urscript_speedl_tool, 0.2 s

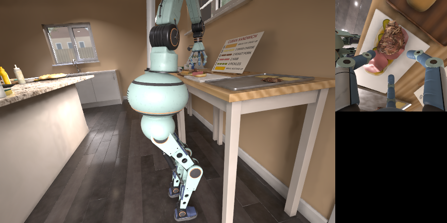R 231 47 1195, 0 100 1, 98 0 20, 79, tips 0 -48 147, 41 24 146, -41 24 147. Base. Camera 1028, -3 32 95, 100 9 0

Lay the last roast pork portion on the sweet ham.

speedl(in_tool([-0.272, 0.106, -0.002, 0.00, 0.00, 0.00]), a=5)
rq_move(112)
set_thumb([0.000, 0.000, 0.000])
set_index([0.000, 0.000, 0.000])
set_middle([0.000, 0.000, 0.000])
set_base([0.000, 0.000, 0.00])
